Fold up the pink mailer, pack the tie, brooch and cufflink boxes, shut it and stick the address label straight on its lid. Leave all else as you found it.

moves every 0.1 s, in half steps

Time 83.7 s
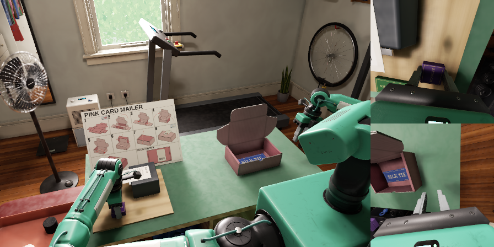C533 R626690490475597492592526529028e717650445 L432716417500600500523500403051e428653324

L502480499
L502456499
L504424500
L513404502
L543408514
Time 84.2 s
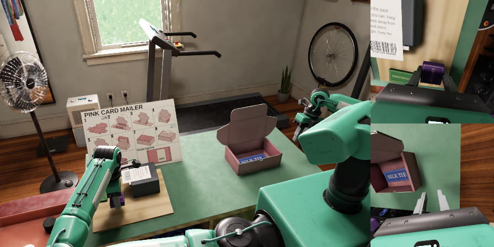C533 R626690490475597492592526529028e717650445 L434700417500600500523500403051e428651324

L577426529500498500500
Re496500500 L603452542e496474569
L616470549500498500500e499470582
L623482549499498498500e502474591
L626490550499498498500e506480598
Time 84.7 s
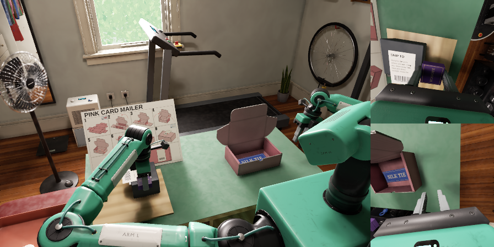C533 R626690490475597492592526529028e717651445 L461690429500600500525500403051e428646341

L627494551e512476604
L627496551502496499500
L627496551
L627496551501498497500
L627498551499498498500e544482620
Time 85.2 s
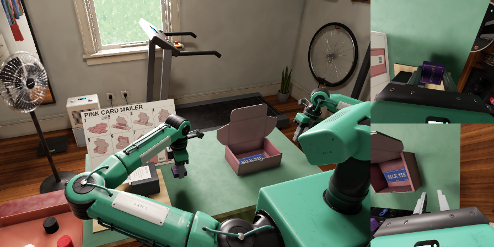C533 R626690490475597492592526529028e717651445 L494689444500600500527500404051e433641370

L627496551e556476620
L626496550502498499500e562482615
L623496549502498499500e567486607
L620498551501498497500e577488606
L618498552e583490600
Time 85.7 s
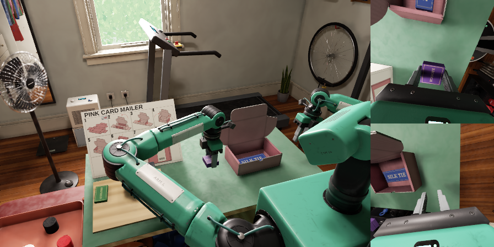C533 R626690490475597492592526529028e717651445 L523689456500600500529500404051e450635399

L615498551502498499500e588492592
L613498552502498499500e595498588
L610500554e597500580
L607502554e599502572
L603502554e602502564
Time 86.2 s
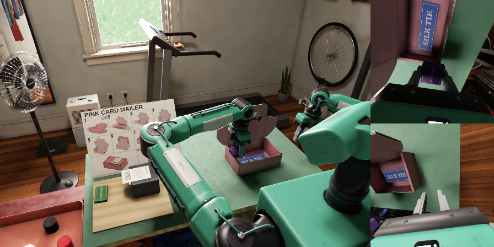C533 R626690491475597492592526529028e717651445 L555690472500600500530500405051e475634421

L601504555502498499500e602506557
L599504559e606508552
L596506558e607512545
L589512555e604516537
L578520547e599522531
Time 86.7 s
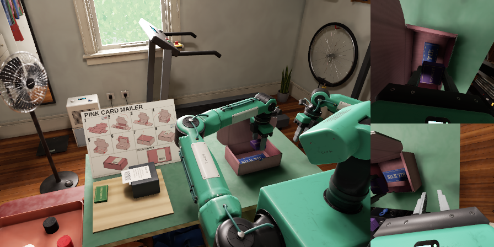C533 R626690491475597492592526529028e717651445 L578692486500600500531500405051e502636433

L551540533e567526519
L523558516
L503562505
L498556501499500498500
L497548499
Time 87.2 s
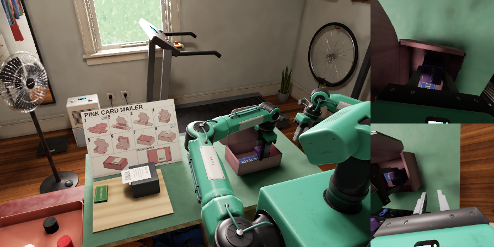C533 R626690490475597492592526529028e717651445 L586706491500600500531500405051e511644436

L499540498
L498528497
L498520497
L496510498
hold
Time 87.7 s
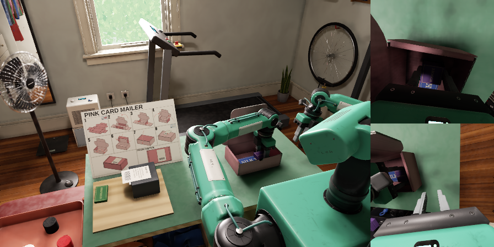C533 R626690490475597492592526529028e717651445 L586713491500600500531500405051e511648437

hold
hold
hold
hold
L496496498
hold
hold
L498498497
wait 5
L498494497500500500510
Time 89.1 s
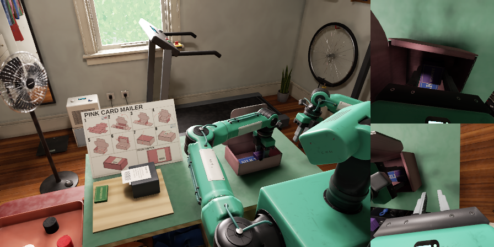C533 R626690490475597492592526529028e717651445 L585713491500600500531500405051e510648437

L500472496500500500507e504484500
L499446494e501468497
L495416491e497454495
L485404486
L451420468
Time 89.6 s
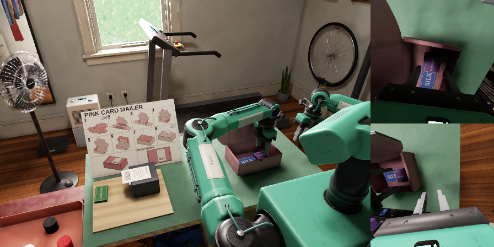C533 R626690490475597492592526529028e717651445 L584698490500600500531500405058e509639435

L416448447
L391472436500500500500e385482460
L383486434500500500506e381486451
L381494435500496500500e385494444
L381496437500492500508e391502439
